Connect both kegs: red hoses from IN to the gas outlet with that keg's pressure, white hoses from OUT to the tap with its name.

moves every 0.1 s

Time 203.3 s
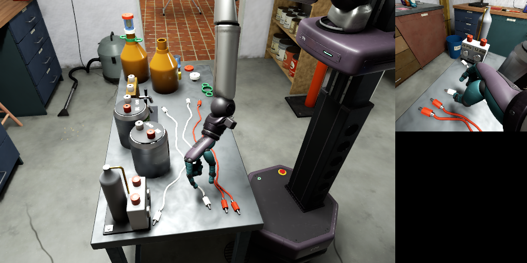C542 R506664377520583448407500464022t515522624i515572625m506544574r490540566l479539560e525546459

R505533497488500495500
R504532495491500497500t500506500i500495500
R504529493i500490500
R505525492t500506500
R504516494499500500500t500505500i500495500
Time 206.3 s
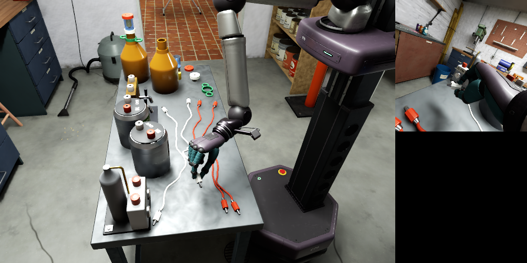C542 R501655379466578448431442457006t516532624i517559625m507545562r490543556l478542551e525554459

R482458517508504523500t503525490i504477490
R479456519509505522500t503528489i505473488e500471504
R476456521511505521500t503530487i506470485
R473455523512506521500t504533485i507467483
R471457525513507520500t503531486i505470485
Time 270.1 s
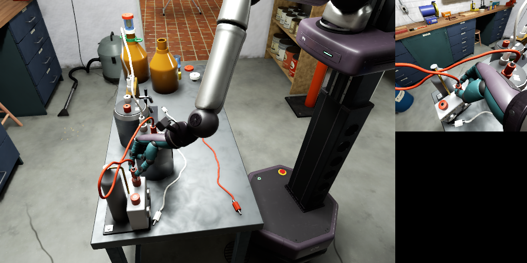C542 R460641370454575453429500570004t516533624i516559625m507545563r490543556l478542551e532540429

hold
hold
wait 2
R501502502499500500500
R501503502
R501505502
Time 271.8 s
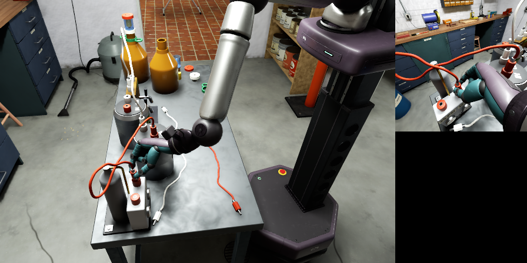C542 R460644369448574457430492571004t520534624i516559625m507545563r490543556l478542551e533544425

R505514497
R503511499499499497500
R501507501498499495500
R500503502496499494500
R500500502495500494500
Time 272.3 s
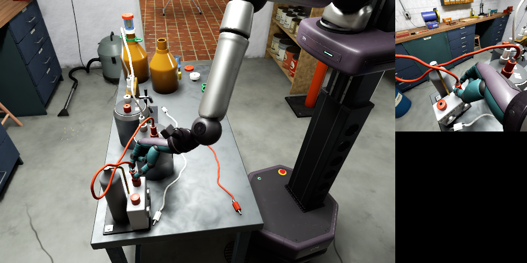C542 R460644370450574456429495571004t519534624i516559625m507545563r490543556l478542551e532543426

R501499502496500495500
R501499502497500496500t501526490i505473488
Rt501509497i502490497
R502501501t501499500i500501500
Rt501498500i500503500
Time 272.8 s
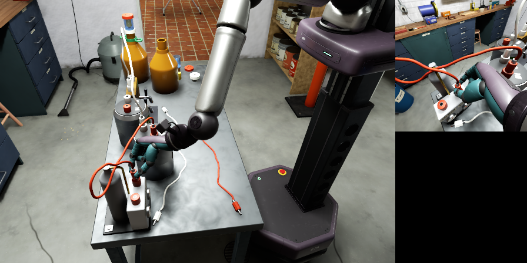C542 R459643370453575453429501571006t519532624i516560626m507545563r490543556l478542551e532541429

R502502500t500496500i499505500
Rt498488500i499513500m500498503r500500503l500498504
Rt497490500i499512499m500499503r500499504l500499503
R503496503t497494500i500506499m500499507r500498507l501498505
R505491505t498499500i500501500m500499507r500499504l501499503e498494506
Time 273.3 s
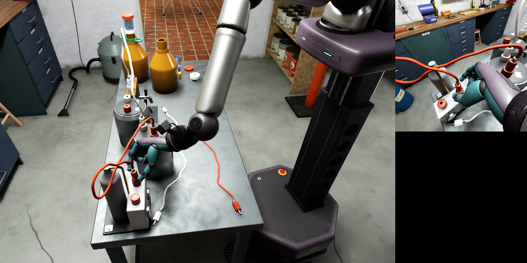C542 R460644370454575453429501571023t516521624i515573625m507544567r490541560l478540554e532542429

R509484509m500500506r500501503
R511479512i500499500m500500504r500500502l500500502
R510483511r500500502
Rl500500502
Rr500500502
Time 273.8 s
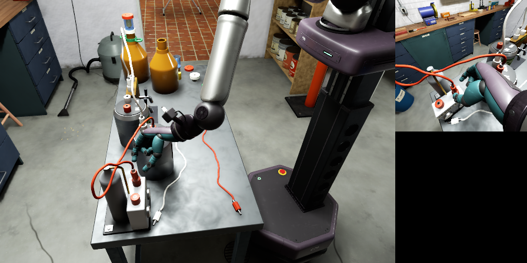C542 R463638373454575453429501571022t516521624i515572625m507543574r490541564l478539558e531535433

Rr500499501l501500502
Rr500499501
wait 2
R497502499501500498500
R493506496501500496500
R491509493501500496500
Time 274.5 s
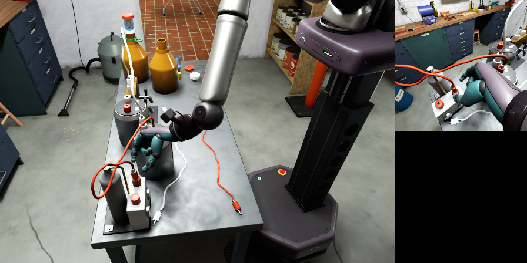C542 R462639372455576453429502571022t516521624i515572625m507543574r490540566l479539560e531536432

R492509493500500497500t500506500i500495500
R494509494t500503500i500497500
R495509495500500499500t501514497i502487497m500501499r500500498l500500498
R497506496t500504500i500496500m499501501r500500501l500499500
Rt499502501r500500501l500500501
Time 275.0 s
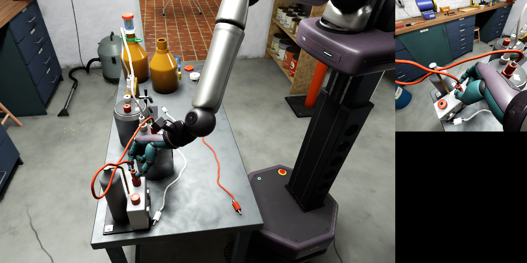C542 R459643369457578454429503571007t516531623i516563624m506544573r490540565l479539559e531541430

Rt499499502i499501502r500500501l500500501
Rt499503500i499497500
Rt500506500i500495500
Rt500506500i501495500
Rt500502499i500498499
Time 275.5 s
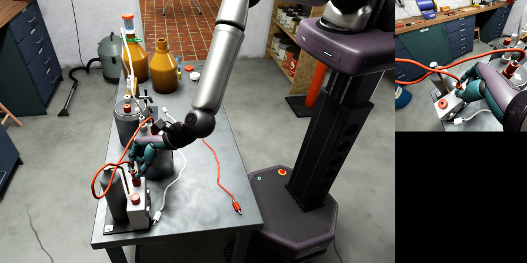C542 R459643369457578454429503571006t515532625i515562626m506544575r490540566l478539560e531541430

Rt501515494i502485494m500500498r500500498l500500498
Rt503527488i505473488m500500497r500500497l501500497
Rt504534484i506469484r500500497
Rt504532485m500500497r500500497l501501497
Rt504532485m500500497r500500497
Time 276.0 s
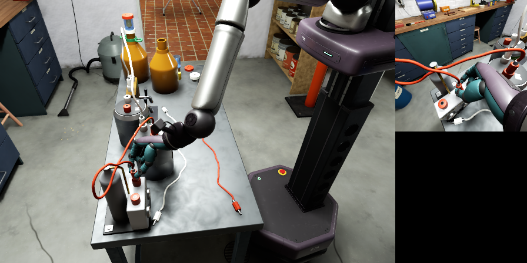C542 R459643369457578454429503571003t515534624i516560625m506544572r490540563l479539557e531541430

Rm500500497r500500497l501500498
Rm500500497r500500497l500500498
hold
Rm500500497r500501497l500500498
hold
R500499502500500501500m500500497l500501498
R502500502500500503500
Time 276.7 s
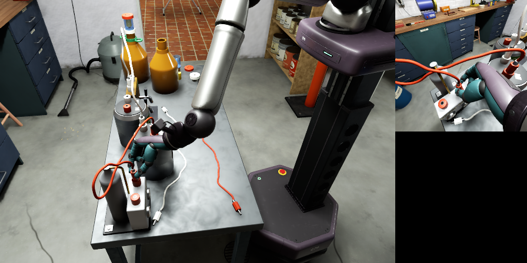C542 R459643369457578454429503571003t515534624i516560625m506545566r490541557l479540552e531541430

R503500502499500506500m500500497r500501499
R503501502
R502502502
R502505501501500502500r499501499l500501499
R503507501503500503500
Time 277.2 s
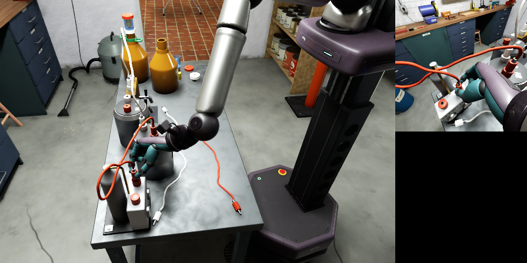C542 R460643369453575453429500571003t516534624i516560625m506545563r490542556l478541551e532542429

R503510500504500504500
R504512500504500503500
R504513499503500502500
R504514499503500501500
R505514498
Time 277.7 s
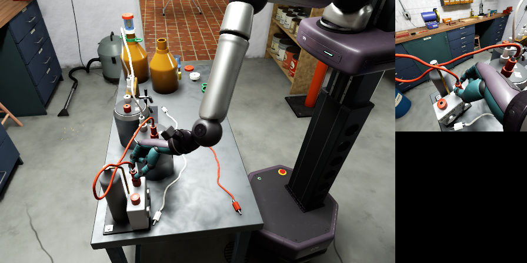C542 R460644369448574457430493571003t519535624i517561625m506545563r490542556l478542551e533545425

R506514498502499500500
R506514498
R506514498501499499500
R504510500499500497500
R502506501497500495500
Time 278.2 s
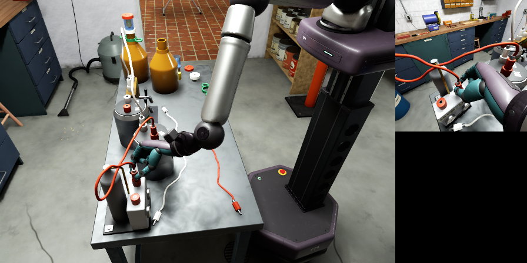C542 R460645369447574458430490571003t519536623i517562625m506545563r490542556l478542551e533546424

R499499502496500494500
R498496503495499494500
R499495503496499495500
R499495502t502524490i504475490
Rt501509497i501491497
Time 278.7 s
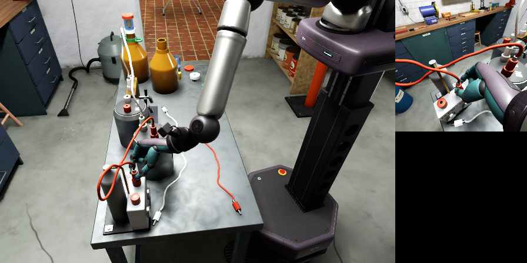C542 R460644369453575453429499571003t517535624i515561625m506544562r490542556l478542551e532543428

Rt502500500i501501500
R500498501t502498500i501503500
R501499501t502496499i501505500
R501500502t500488499i500511500m500499505r500500503l500498504
Rt498488500i499508500m500498507r500499503l500499503
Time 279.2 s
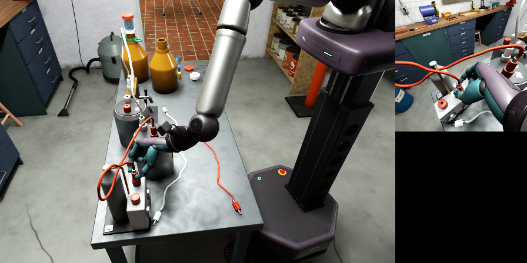C542 R460644369453575453429500571013t518528623i516568625m506544564r490542556l478541551e532542428

R503497504t498493501m500498507r500498507l501498505
R505492506t498498501m500500506r500500504l501499503
R509484510m500501505r500500503
R512480512r500500502l500500502
R510483510i500500501r500500502
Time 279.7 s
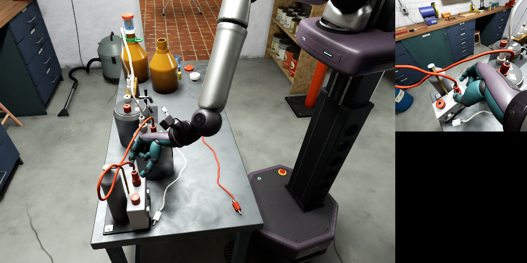C542 R462640372453575453429500571022t515521624i515573625m506543574r490541563l478539557e531537430

R506490506r500500502
Rr500500502l501500502
hold
Rr500499501
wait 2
R508495505498497502500
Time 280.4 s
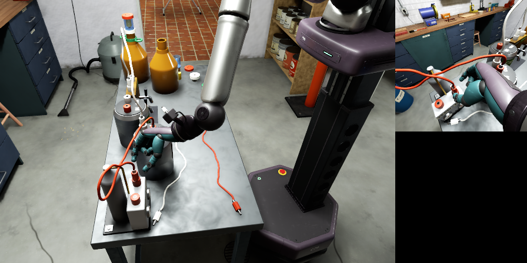C542 R463638373453575453429500570022t515521624i516573626m506543574r490540566l479539559e531535432

R518491509496493505500
R537488513494488507500
R553488514494484509500
R566492512495483508500e499486516
R570496510496483507500e498494513
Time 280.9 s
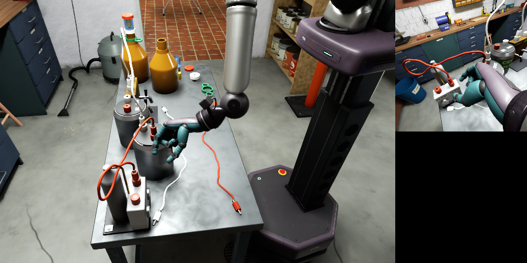C542 R482634377456567440417496556022t515521624i516573626m506543574r490540566l479539559e531528437

R571501508497483506500
R570506506499482505500
R569513505500480504500
R567519503501479504500
R560526502502478502500
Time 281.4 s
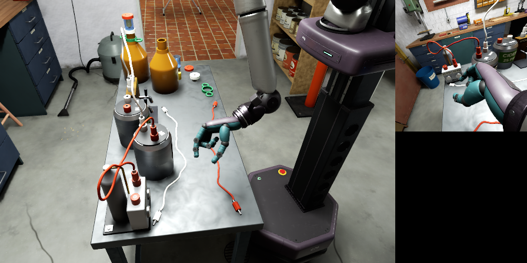C542 R511638379470564429406490532022t515521624i516573626m506543574r490540566l479539559e530530438

R553531500504477501500
R541534498505476500500
R532536497505475499500
R521535496506476497500
R514533495506476496500
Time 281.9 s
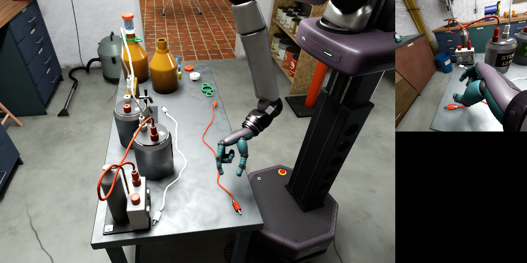C542 R527653377495569428401490497022t515521624i516573626m506543574r490540566l479539559e530540433

R508529494507477495500
R505525495506478494500
R503519497506481494500
R502513499505485495500
hold
